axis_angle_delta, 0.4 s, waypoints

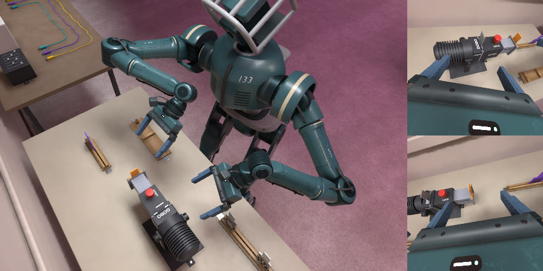R 449 -80 245, 77 -14 -62, -18 -98 0, 110. L 479 171 221, 66 -48 -58, -59 -81 0, 109. Base. Camera 751 418 1008, -46 -39 -79, -65 76 0

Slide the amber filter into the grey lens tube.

done
